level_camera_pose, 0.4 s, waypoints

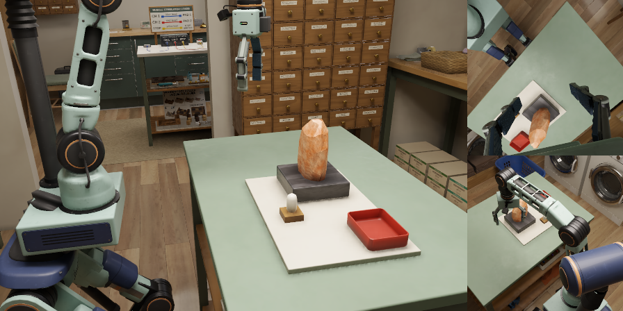R 37 233 1081, -1 100 1, 34 0 94, 114. Base. Camera 499, -1 38 93, 100 3 0
R509558520499600501534500594114 B500500500

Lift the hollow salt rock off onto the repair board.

R529558504499600500576500564097 B501499500
